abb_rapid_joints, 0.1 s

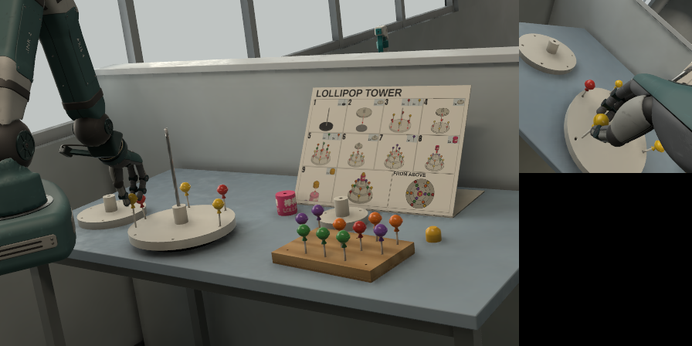R joints -51 25 140 -28 10, 321 359 128, -1 16 -99, 73 68 10, 18, tips 15 31 124, 21 64 126, 4 63 125. Torso joints 657. Base. Camera 30 -1349 598, 32 91 -26, 92 -36 -13
MoveAbsJ [-51.3,24.8,140.1,-28.3,10.1], vmax, fine, tool0;
g_MoveTo 17.6;
Set_thumb [14.8,30.8,124.3];
Set_index [21.3,63.5,125.7];
Set_middle [3.9,63.3,125.0];
Set_torso [657.0];
Set_base [0.0,0.0,0.0];

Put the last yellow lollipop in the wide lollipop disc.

MoveAbsJ [-51.7,26.1,140.0,-29.5,9.9], vmax, fine, tool0;
g_MoveTo 3.0;
Set_thumb [15.9,38.9,122.4];
Set_index [20.8,57.1,123.9];
Set_middle [4.2,62.2,125.0];
Set_base [-0.1,0.0,0.0];
